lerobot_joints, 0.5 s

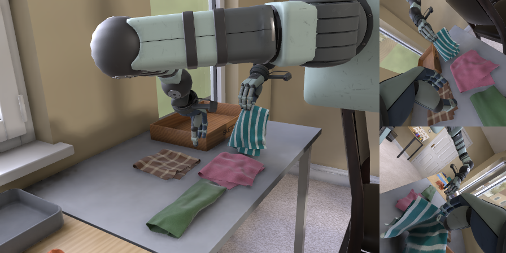R joints 123 38 -13 103 -50 -40 -103, 394 -233 896, 2 36 -93, 0 93 36, 0, tips 14 39 101, 17 51 105, 4 50 105, -11 46 103. L joints 89 43 76 117 37 5 -96, 412 42 882, 1 -4 -100, -26 96 -4, 40, tips 12 -13 104, 18 -66 105, 3 -65 106, -10 -66 102. Torso joints 742. Base. Camera -79 778 1223, 54 -77 -33, -82 -56 -4
{"right_j1.pos": 122.6, "right_j2.pos": 38.1, "right_j3.pos": -13.0, "right_j4.pos": 103.0, "right_j5.pos": -50.2, "right_j6.pos": -40.1, "right_j7.pos": -102.8, "right_grip.pos": 0, "right_thumb_x.pos": 13.7, "right_thumb_y.pos": 39.2, "right_thumb_z.pos": 101.4, "right_index_x.pos": 16.7, "right_index_y.pos": 51.4, "right_index_z.pos": 105.3, "right_middle_x.pos": 3.7, "right_middle_y.pos": 49.8, "right_middle_z.pos": 105.0, "right_ring_x.pos": -10.6, "right_ring_y.pos": 45.9, "right_ring_z.pos": 102.6, "left_j1.pos": 89.1, "left_j2.pos": 43.2, "left_j3.pos": 75.5, "left_j4.pos": 117.3, "left_j5.pos": 37.1, "left_j6.pos": 4.7, "left_j7.pos": -95.8, "left_grip.pos": 49, "left_thumb_x.pos": 12.1, "left_thumb_y.pos": -13.1, "left_thumb_z.pos": 104.5, "left_index_x.pos": 17.6, "left_index_y.pos": -65.7, "left_index_z.pos": 105.1, "left_middle_x.pos": 3.4, "left_middle_y.pos": -65.4, "left_middle_z.pos": 105.6, "left_ring_x.pos": -10.4, "left_ring_y.pos": -66.2, "left_ring_z.pos": 102.2, "t1.pos": 742.2, "forward.pos": 0.0, "left.pos": 0.0, "turn_left.pos": 0.0}

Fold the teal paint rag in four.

{"right_j1.pos": 117.6, "right_j2.pos": 45.4, "right_j3.pos": -12.3, "right_j4.pos": 92.6, "right_j5.pos": -53.6, "right_j6.pos": -48.9, "right_j7.pos": -101.6, "right_grip.pos": 0, "right_thumb_x.pos": 15.6, "right_thumb_y.pos": 52.6, "right_thumb_z.pos": 95.1, "right_index_x.pos": 16.9, "right_index_y.pos": 36.4, "right_index_z.pos": 99.4, "right_middle_x.pos": 3.7, "right_middle_y.pos": 42.8, "right_middle_z.pos": 102.0, "right_ring_x.pos": -10.6, "right_ring_y.pos": 44.3, "right_ring_z.pos": 102.6, "left_j1.pos": 89.1, "left_j2.pos": 43.2, "left_j3.pos": 75.5, "left_j4.pos": 117.3, "left_j5.pos": 37.1, "left_j6.pos": 4.7, "left_j7.pos": -95.8, "left_grip.pos": 50, "left_thumb_x.pos": 12.2, "left_thumb_y.pos": -12.9, "left_thumb_z.pos": 104.5, "left_index_x.pos": 17.5, "left_index_y.pos": -65.8, "left_index_z.pos": 105.1, "left_middle_x.pos": 3.4, "left_middle_y.pos": -65.5, "left_middle_z.pos": 105.5, "left_ring_x.pos": -10.4, "left_ring_y.pos": -66.6, "left_ring_z.pos": 102.2, "t1.pos": 742.2, "forward.pos": 0.0, "left.pos": 0.0, "turn_left.pos": 0.0}
